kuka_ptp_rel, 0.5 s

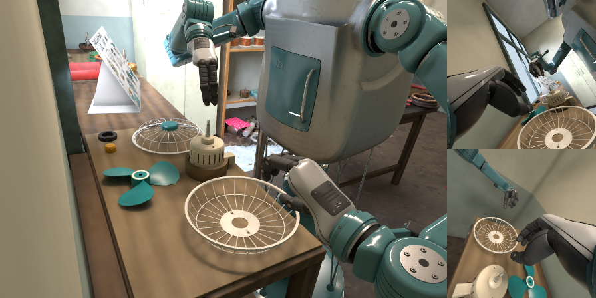R joints 66 28 -57 126 64 -71 25, 385 30 222, -6 25 -97, 46 87 19, 26, tips 15 26 124, 21 67 125, 4 67 125. L joints 21 65 -23 79 -19 85 91, 398 317 168, -6 -83 -55, -27 54 -79, 30, tips 15 -24 125, 21 -70 125, 4 -69 125. Torso joints 278. Base. Camera 684 630 440, -44 -77 -46, -89 46 6

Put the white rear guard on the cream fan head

R: PTP_REL {A1 12.83, A2 -18.57, A3 -8.89, A4 -18.78, A5 6.32, A6 -10.25, A7 -11.36}
L: PTP_REL {A1 9.16, A2 -2.30, A3 -2.48, A4 -7.38, A5 -9.97, A6 9.77, A7 -6.01}
L: GRIP(30.1)
